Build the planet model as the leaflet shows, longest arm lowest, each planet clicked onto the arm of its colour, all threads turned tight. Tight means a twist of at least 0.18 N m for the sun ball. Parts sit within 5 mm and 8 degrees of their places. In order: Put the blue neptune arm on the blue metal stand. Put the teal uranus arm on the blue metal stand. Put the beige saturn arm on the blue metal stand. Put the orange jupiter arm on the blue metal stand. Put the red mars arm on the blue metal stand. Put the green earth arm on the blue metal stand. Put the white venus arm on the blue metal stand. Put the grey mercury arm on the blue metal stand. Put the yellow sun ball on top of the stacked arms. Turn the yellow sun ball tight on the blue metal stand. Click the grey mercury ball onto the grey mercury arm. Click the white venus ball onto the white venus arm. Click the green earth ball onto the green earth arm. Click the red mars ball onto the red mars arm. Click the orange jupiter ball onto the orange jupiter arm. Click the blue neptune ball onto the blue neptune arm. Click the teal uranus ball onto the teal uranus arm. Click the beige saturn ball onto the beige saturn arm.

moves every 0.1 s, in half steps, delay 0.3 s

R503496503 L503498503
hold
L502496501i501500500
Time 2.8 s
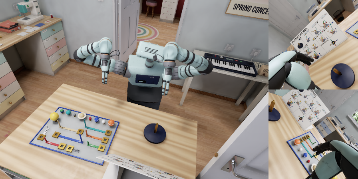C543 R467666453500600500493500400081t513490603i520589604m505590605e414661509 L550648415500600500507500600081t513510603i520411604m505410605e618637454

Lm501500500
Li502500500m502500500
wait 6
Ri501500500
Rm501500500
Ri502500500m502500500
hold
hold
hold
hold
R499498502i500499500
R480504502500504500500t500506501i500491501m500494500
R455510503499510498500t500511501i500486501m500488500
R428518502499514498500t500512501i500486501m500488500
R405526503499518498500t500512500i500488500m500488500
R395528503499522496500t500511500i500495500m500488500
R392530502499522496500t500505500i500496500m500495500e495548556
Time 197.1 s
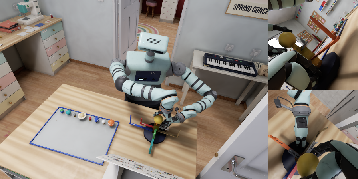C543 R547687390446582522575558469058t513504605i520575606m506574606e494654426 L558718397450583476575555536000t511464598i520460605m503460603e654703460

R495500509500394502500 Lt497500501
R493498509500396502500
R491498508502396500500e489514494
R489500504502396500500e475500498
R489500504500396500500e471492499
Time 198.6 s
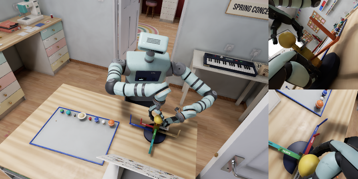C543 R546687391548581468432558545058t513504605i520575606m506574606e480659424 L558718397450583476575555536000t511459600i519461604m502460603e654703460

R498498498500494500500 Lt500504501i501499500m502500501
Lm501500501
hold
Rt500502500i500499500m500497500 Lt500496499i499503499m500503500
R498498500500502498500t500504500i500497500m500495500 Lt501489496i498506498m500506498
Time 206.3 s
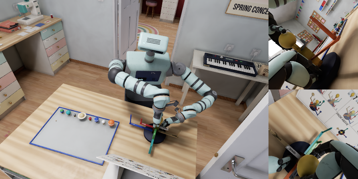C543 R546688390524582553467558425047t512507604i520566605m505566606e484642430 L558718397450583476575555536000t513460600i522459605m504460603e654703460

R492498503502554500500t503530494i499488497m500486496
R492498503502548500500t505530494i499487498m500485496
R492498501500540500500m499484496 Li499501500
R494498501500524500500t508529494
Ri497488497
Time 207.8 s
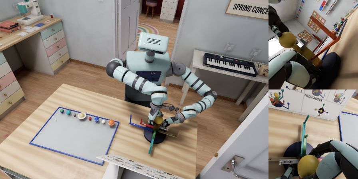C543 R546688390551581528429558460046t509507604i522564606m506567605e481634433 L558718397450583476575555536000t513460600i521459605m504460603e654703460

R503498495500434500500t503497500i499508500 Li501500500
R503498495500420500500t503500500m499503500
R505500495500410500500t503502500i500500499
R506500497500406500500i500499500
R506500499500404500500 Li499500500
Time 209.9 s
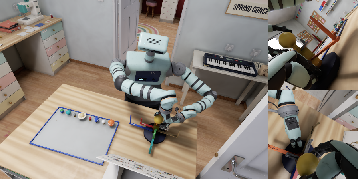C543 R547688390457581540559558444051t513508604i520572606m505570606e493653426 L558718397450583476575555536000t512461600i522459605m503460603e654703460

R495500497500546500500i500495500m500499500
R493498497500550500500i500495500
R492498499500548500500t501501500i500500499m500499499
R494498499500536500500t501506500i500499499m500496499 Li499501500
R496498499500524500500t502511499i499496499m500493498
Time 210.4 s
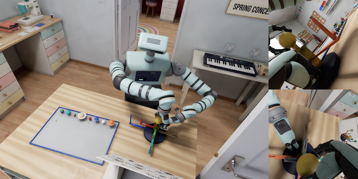C543 R547688390470582550541558430046t512507604i520567606m505565606e490651427 L558718397450583476575555536000t512461600i522459605m503460603e654703460

R496498501500514500500t501513499i499494499
Ri499494500
Rm500492499
hold
Rt502514499i499493499m500491498
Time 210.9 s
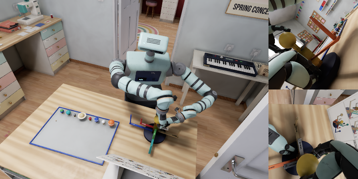C543 R546688390487582556518558420045t512508604i520566605m505565605e488648427 L558718397450583476575555536000t512461600i521459605m503460603e654703460

R498498500502506500500t503519498i499490499m500489497
R496498501502518500500t503520498
R496498501500532500500
R496498499500546500500i498490498e493480507
R494498499500560500500
R494498501500570500500t509519497
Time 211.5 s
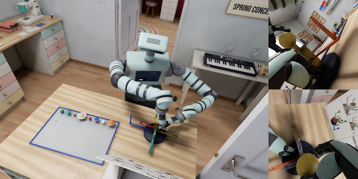C543 R546688390492581558511558419043t510509604i521566606m506564605e487648427 L558718397450583476575555536000t512461600i521459605m503460603e654703460

R494498503500574500500
R494500503500574500500t514519498
R496500503502574502500 Lt498503500
R496498503502574502500t516520498m499490497
R498498502500566500500
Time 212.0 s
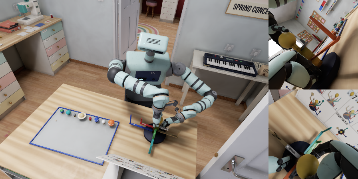C543 R546688390527582551463558427041t505510604i520564605m506564605e483641430 L558718397450583476575555536000t512461600i521459605m503460603e654703460

R498498502500554500500t517520497i498492499
R498498500502534502500
hold
hold
R500500498502500500500t512515499i498493499m499491498
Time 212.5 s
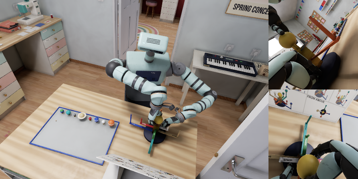C543 R545688390550581529430558458042t505510604i520564605m506564605e481635433 L558718397450583476575555536000t512461599i521459605m503460603e654703460

R500500498502496500500t505505501i499498500m500497500
R502498498502490502500t500499500i500501500m500501500 Lm500498503
R502498498502480502500t500499500i500502500
R503500495500458500500t500499500i500502500m500502500
R503500495500432500500t500498500i500502500m500502500 Lt497502501i499502499
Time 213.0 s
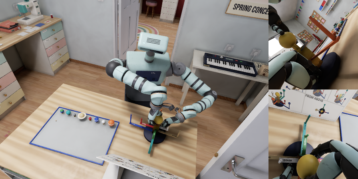C543 R545688390550581530430558458043t505509604i520565605m506565605e481634434 L558718397450583476575555536000t512462599i521459605m503460603e654703460

R503498495500412500500t501495500i500505500m500506500
R505500495502404500500t504497500i500505500m500507500
R504500497502420498500t506499500m500505500
R502500500500442498500t506501500m500501500
R500498500500470500500t504502500
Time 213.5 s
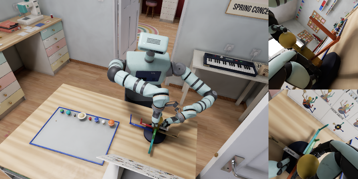C543 R546687390524582552465558426052t505505604i520569605m506570605e483640430 L558718397450583476575555536000t512462599i521460605m503460603e654703460

R498498500500490500500
hold
hold
R498500498500502500500t501504501i500497500m500497500
R500500498t501506501i500495500m500495500
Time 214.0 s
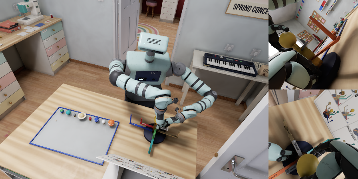C543 R546688390504581558495558419053t512506604i520572605m506572605e486645428 L559718397450583476575555536000t512462599i521460605m503460603e654703460

R500498500500504500500t501501500i500495500m500495500
R500498500500508500500t501500500i500495500m500495500
R498500498500516500500t501499500i500495500m500495500
R498500498500526500500i500495500m500495500
R496498501500540498500i500495500m500494500
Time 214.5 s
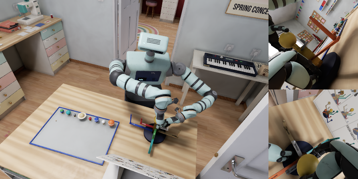C543 R546687390505581558492558419047t512507605i520567605m506568605e486645428 L558718397450583476575555536000t512462599i521460605m503460603e654703460

R494498501500552500500t501507500i500498500m500498499
R492498501500556500500t501518499i499494499m499493498
R492496503500554500500t502528496i498490498m499488496
R492498503500548500500t503528494i498488497m499486495
R492498501500540500500t505528494i498486497m499483495
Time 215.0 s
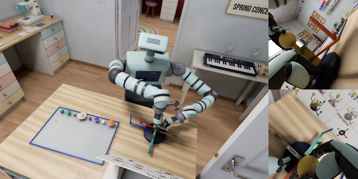C543 R547688389525582552465558426045t512507605i521563606m506565606e484642429 L558718397450583476575555536000t512462599i520460605m503460603e654703460

R492498501502524500500t508528494
Rt511528494
hold
hold
Rt506515499i498494499m499491498
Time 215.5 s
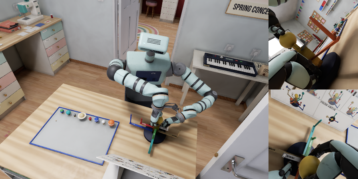C543 R547688389542581541443558442041t506510604i521562605m507566605e482638431 L559718397450583476575556536000t512462599i520460605m503460604e654703460

Rt499500500i500499500m500499500
Rt499499500i500501500m500501500
Rt500499500i500502500m500502500
Rt500499500i500502500m500502500 Lm500498502
Rt500498500i500502500m500502500
Rt503493500i499511500m499507500
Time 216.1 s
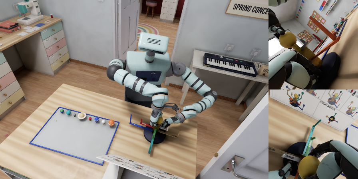C543 R546688389542581541442558442045t506507604i522563606m507567605e482638432 L559718397450583476575555536000t512462599i520460605m503460603e654703460

Rt505494500i498513499m499507500
Rt505497500i498509499
Rt504501500i499502500m499502500
hold
hold
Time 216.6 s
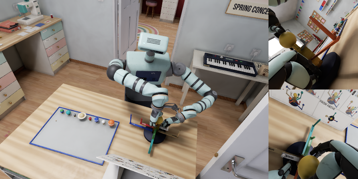C543 R546688390541581541442558443060t509501604i521575605m506574605e482638432 L559718397450583476575555536000t512462599i520460605m503460603e654703460

Rt501501500
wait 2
R496498501500486500500t501502501i500501500
R496498501500468500500t501509501i500498500m500496500 Lt498502501
R500500500500444500500t500503500i500499500m500498500
R502500498500426500500t500504500m500498500
R504500497500418500500t500513499i499494500m500494499
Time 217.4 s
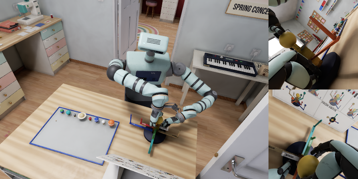C543 R546687390538581544447558438059t512504605i520575606m505575605e482638431 L559718397450583476575555536000t512462599i521460605m503459603e654703460

R504500497500416500500t501523497i499489500m500489498
R504500499500416500500t501521497i499491499m500491498
R504500497500418500500t499496500i500503500m500505501
R502500498500430498500t495494500i501505500
R500502498500446500500t493493500i501505500m500507501
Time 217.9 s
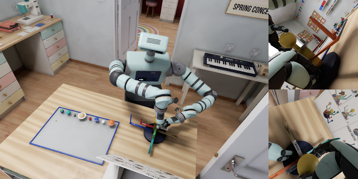C543 R546687390499582558501558418044t515511605i519568606m505567604e486645428 L559719397450583476575555536000t512461599i521459605m503459603e654703460

R498500500500470500500t495496499i501502500m500502500
R498500500500490500500t499499500
R498498500t501501500i500499500
hold
Rt501502500
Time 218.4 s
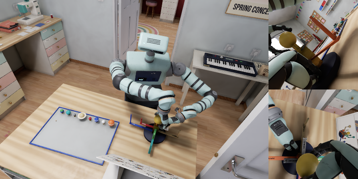C543 R546688390471582550539558429056t511504604i520573606m505573605e490651427 L559719397450583476575555536000t512462600i521460605m503459603e654703460

hold
Rt500504500i500496500m500495500
Rt500504500
R498498500502502500500t500504500i500496500m500495500 Lm499498503
R498498500502506500500t500499500i500495500m500495500
R498500500500514500500i500495500m500495500
R498500500500524500500i500495500m500495500
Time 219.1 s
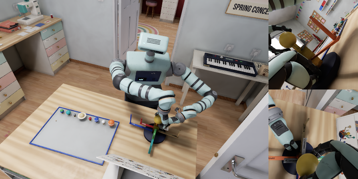C543 R547688390472581551539558429049t512508605i520569606m505569605e490651427 L559719397450583476575555536000t512462600i521460605m503459603e654703460

R496498499500536498500t501504500i499498500m500498500
R492498499500550498500t501514499i499495499m500496499
R492498499500560500500t502522497i499492498m500492497
R492498499500564502500t502524496i499490498m500490496
R490498500500564500500t504524496i498488498m499487496
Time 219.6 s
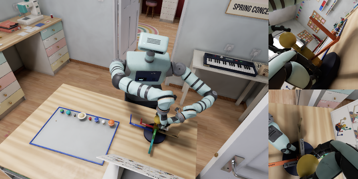C543 R547688390485581556522558422046t512507605i520565606m505565606e489649427 L559718397450583476575555536000t512462600i520460605m503460603e654703460

R489498498500564500500t508523496m499486497
R488498500500564502500t511522497e492474512
R492498501500564502500t513523496e494472513
R496498501500560500500 Lm500497503
R498498500500554500500t517523496m499489497
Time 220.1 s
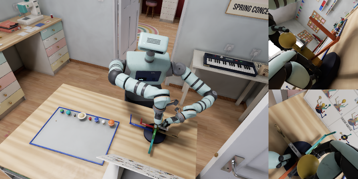C543 R546688390519581555474558423041t505510604i521564605m505564605e484644429 L558718397450583476575555536000t512462600i520460605m503460603e654703460

R498498500502538502500t519523497i498489498
R500500500502518502500t522523497
L496514501502500500500
Rt520523496i498489498m499493498
hold
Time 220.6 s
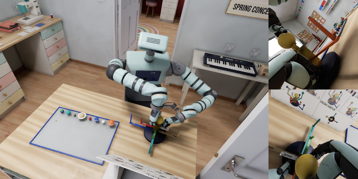C543 R545687390541582541443558442038t504511603i520563605m505561604e481638432 L559718397451583475575555536000t512462600i520460605m503460603e654703460

Rt510512499i499494499m500497499
R502502498502498500500t499500500i501500500m501500500
R502502498502496500500t500499500i500501500m501502500
R502500498500494500500t501498500i500502500m501502500
R504498499500492502500i500502500m500501500 Lt498502500
R502498500500492502500t502498500i500503500m500502500
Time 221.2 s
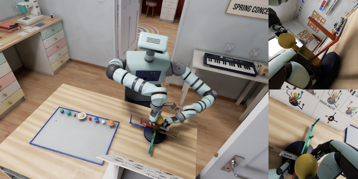C543 R545688390541581542444558442040t503510603i520564605m504561604e481638432 L558718397450583475575556536000t512462600i520460605m503460603e654703460

R502498500500492500500t506493501i500509500m500510500 L496510499
R500498500500492498500t509490501i500511500m501515500 L496504499
R500498500500492500500t509493501m501514500 L500496502
R498498500500488500500t505499500m501506500 L507488505
R498498502500484500500t502502500 L518480511
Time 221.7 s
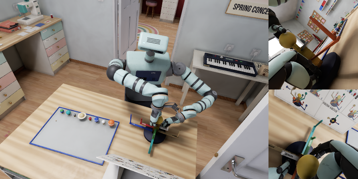C543 R546688390537582544447558438053t506504604i520570605m505569605e482638431 L558718397450583476575555536000t512463599i520460605m503460603e654703460

R499498504500480500500m500498500 L530474519
R501496504496482501500t500502500 L539474526t500511502i500499501m500499501
R501494504491486506500 L543476527t500509502
R501494504482486511500 L534482519t501507502m501500500
R501492504470482515500 L516490509t501503502
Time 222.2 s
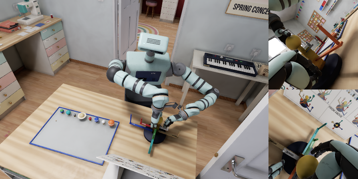C543 R546688390531582549456558431064t512501604i520577605m506577605e482639431 L564714399451584476575555536000t510463599i520460604m503457606e657700463

R501482504468480516500 Lt501502502m501501499
R501466506471480511500 Lt501500501
R499458506479482508500 Lt501499501i500499500m501501499
R499458504485484507500 Lt501498501
R486470502489486504500 L498488500
